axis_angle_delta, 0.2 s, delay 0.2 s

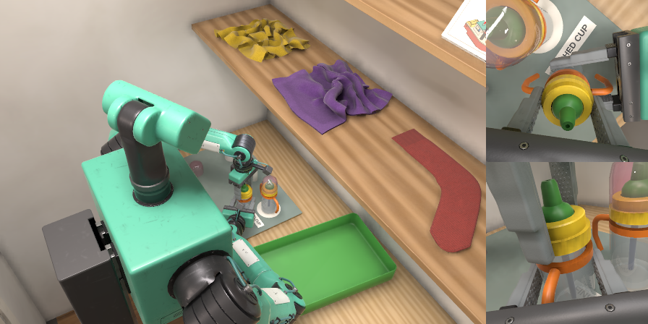R 451 350 74, 66 73 -16, 74 -67 1, 56. L 448 349 124, 0 1 -100, -90 -43 0, 57. Base. Camera -87 -629 1339, 35 63 -69, 87 -49 -1

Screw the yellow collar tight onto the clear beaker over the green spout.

right position: 0.0 0.0 -0.2; rotation: -0.94 -0.30 0.15 0.3; gripper: 5.0
left position: 0.0 -0.2 -0.3; rotation: -0.01 0.01 -1.00 51.7; gripper: 5.1
base: 0.0 0.0 0.0
